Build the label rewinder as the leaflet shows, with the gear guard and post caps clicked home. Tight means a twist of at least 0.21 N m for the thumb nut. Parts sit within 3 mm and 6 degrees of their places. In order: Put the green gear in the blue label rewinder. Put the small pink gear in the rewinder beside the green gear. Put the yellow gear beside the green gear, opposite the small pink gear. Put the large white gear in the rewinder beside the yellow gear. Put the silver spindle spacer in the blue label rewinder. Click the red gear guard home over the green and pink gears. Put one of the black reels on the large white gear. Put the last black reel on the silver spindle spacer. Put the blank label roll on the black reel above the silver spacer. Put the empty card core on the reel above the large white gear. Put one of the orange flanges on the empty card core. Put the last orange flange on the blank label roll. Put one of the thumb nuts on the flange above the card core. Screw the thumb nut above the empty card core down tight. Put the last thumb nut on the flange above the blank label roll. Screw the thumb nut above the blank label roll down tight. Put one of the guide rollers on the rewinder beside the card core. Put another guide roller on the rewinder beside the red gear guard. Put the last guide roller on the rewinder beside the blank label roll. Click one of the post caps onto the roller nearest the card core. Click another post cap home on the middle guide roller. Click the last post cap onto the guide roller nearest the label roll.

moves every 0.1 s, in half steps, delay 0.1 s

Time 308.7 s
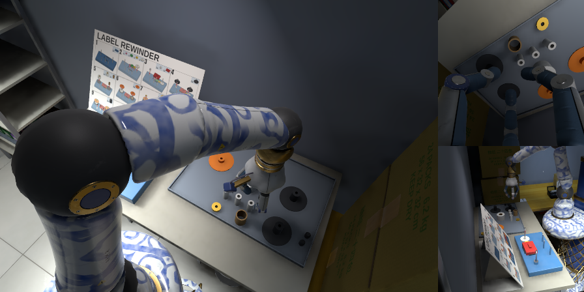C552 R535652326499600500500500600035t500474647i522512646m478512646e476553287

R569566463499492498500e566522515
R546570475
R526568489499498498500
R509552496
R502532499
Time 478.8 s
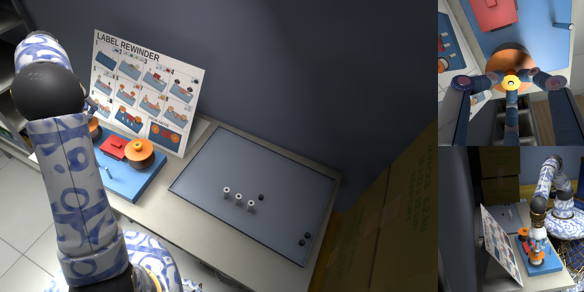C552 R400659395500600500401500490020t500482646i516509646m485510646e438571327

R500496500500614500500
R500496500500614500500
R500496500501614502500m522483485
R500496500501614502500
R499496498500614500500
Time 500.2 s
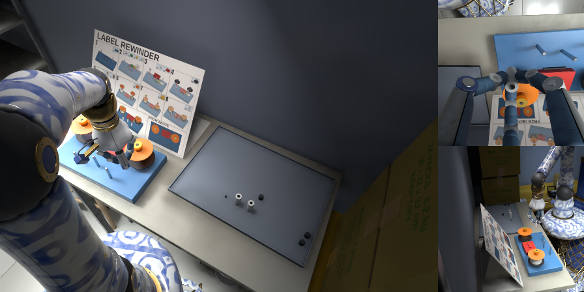C552 R437652353501600500448500586011t500487645i513507646m489506645e453551285

R440512507
R464514503501498502500
R483510501
hold
R500502500
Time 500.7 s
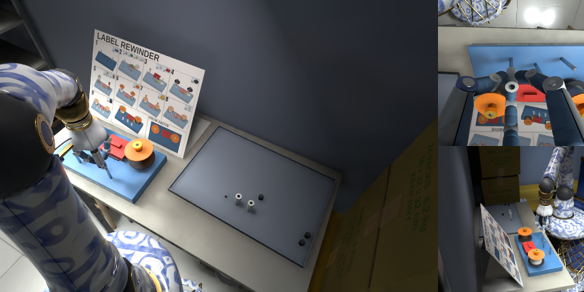C552 R426655354500600500445500584011t500487645i513507646m489506645e451551289

hold
hold
R503500501
R503502503
R504506505
R503508503
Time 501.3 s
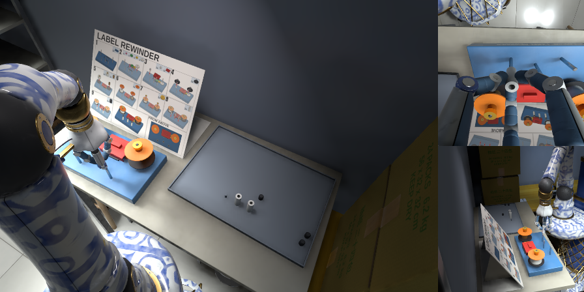C552 R426656354500600500445500584011t500487645i513507646m489506645e451551289

R500508500
R500508500
R500508500
R500510500
R500510500
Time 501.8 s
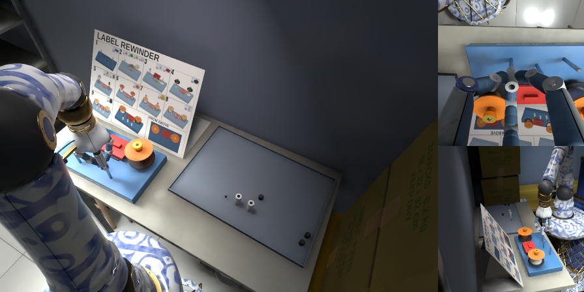C552 R427658355500600500445500584011t500487645i513507646m489506645e451552291

R500508500t501513493m516495491
R502506499
hold
hold
hold
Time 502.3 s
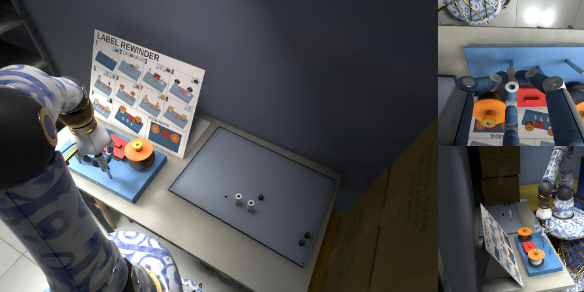C552 R427660355500600500445500584011t500487645i513507646m489507645e450552291

R500504500
R500510500
R500518500
R500524500
R500530500
R500534500
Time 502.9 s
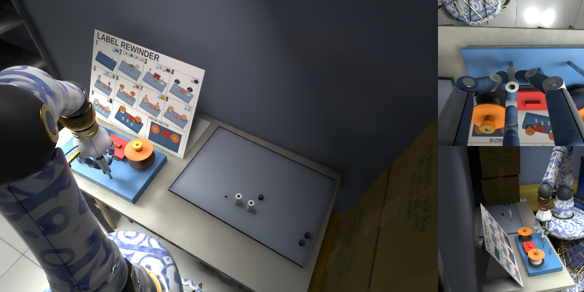C552 R427664355500600500445500584011t500487645i513507646m489507645e449553294

R500532500
R500528500
R500520500e489504509
R499514498t501512494m515495492
hold
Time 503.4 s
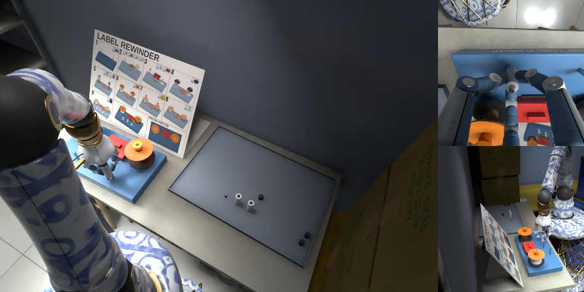C552 R427671355500600500445500584011t500487645i513507646m489507645e447554298

hold
R500500500
hold
hold
hold
R500500500
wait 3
Rt501512494i482489489m514495493
Rt501506497i491494495m507497497
Rt500499500i500499500m501500500
Ri501500500m499500500
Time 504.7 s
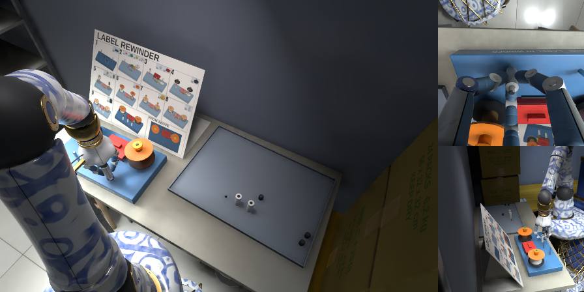C552 R427671355500600500445500584014t500485646i514508646m488507646e447554298

Rt500498500i501501500m499501500
Rt500498500i501501500m498501500
Rt500498500i502501500m498502500
Rt500498500
Rt500498500m498501500
Rt500498500i501501500m498501500
Ri501501500m498501500
R500492500t500498501m498501501
R500482500
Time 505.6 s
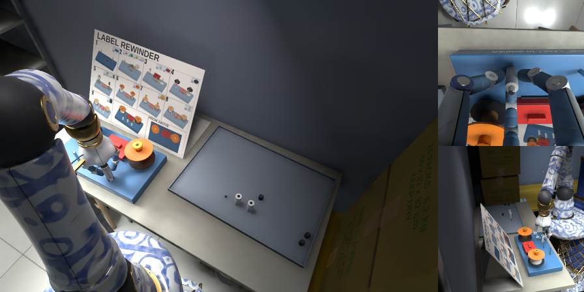C552 R427671355500600500445500584023t500481646i517510646m484510646e447554298

R502464499
R505444498i501500500m499500500
R528438494t500498500i502501500m498501500
R559446489500504500500
R586462486500508500500i502501500
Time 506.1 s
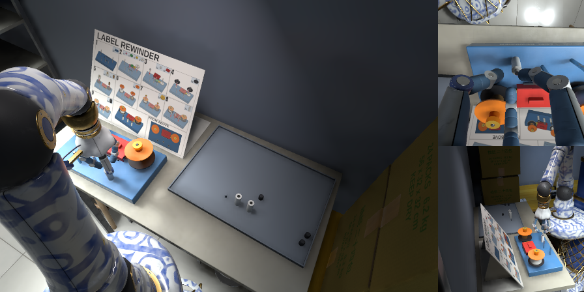C552 R433658354500600501446499584027t500478647i518511646m482511647e452551288

R600474484497508499500
R606486484497508499500
R610494482499510498500
R610496482499510498500
R610500482499510498500
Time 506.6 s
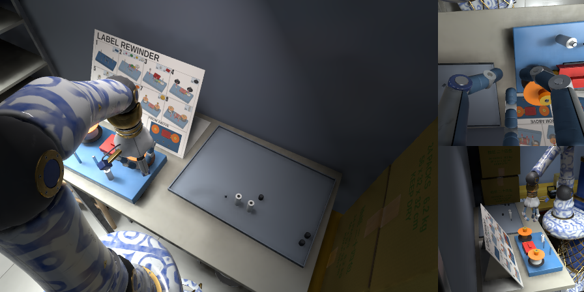C552 R460654349499600500453499588029t500478647i519511646m481511647e457550280

R611500484499512498500
R613500483499512498500
R613502483499510498500
R612506481500510496500
R612510481500510496500
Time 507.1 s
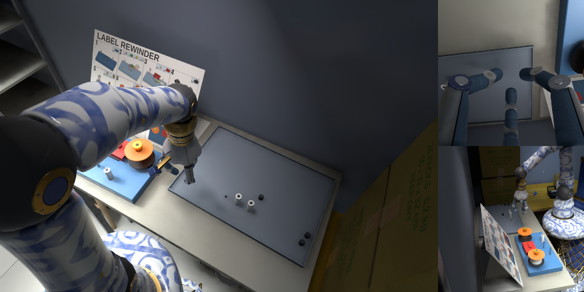C552 R489655345499600500462499592029t500478647i520511646m481511647e460550282

R610514482499510498500
R609522485499510498500
R606534484498508496500
R590544487498506496500
R566552491501506497500
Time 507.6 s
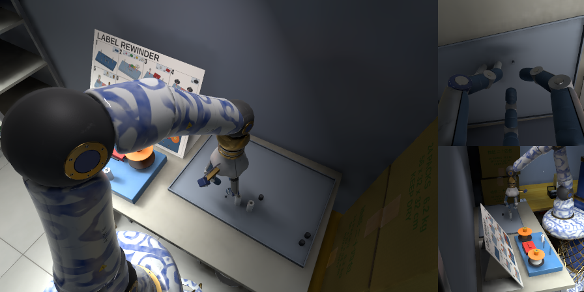C552 R516662341499600499469500595029t500478647i520511646m481511647e467553296

R541548493
R520538496
R506522499
hold
hold
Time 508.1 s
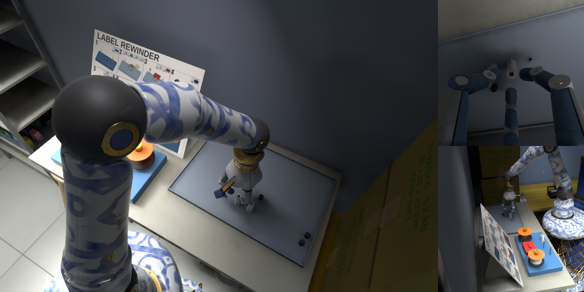C552 R521670340500600500471500596029t500478647i520511646m481511647e471556302

R500500500
R500502500
R501504502
R501506502
R500508500
R498510501
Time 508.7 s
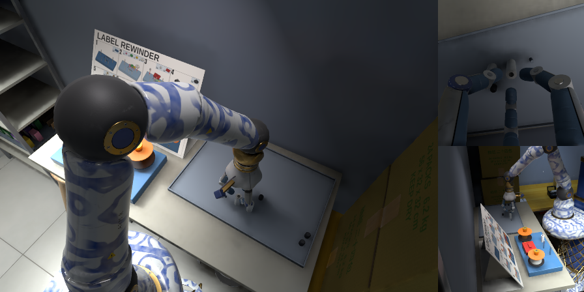C552 R522671340500600500471500596029t500478647i520511646m481511647e471556303

R498512501
R500512500
R500510500
R500508500
R500510500
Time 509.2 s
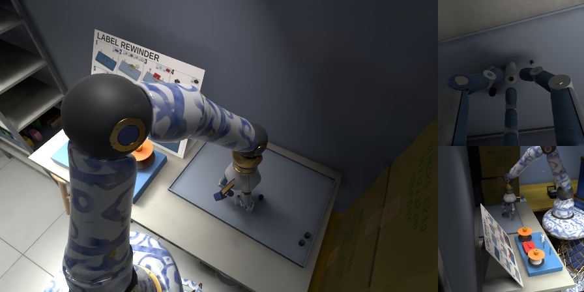C552 R521674341500600500471500596029t500478647i520511646m481511647e472557304

R500510500
R500510500
R502510499
R502510499t500501500m501499500
R500510500t500505500i496498500m505497500
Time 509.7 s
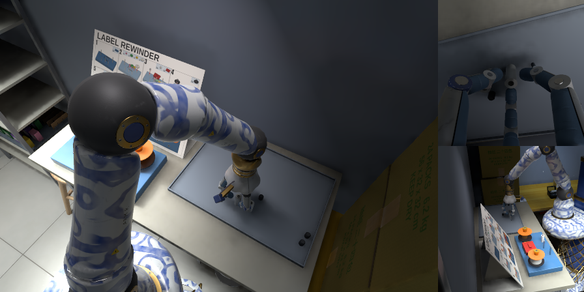C552 R522677340500600500471500596029t500478647i520511646m481511647e473558306

R500510500
R500508500t500505500m505497500
Rt500505500i496498500m505497500
Rt500505500i496498500m505497500
Rt500505500i496498500m505497500
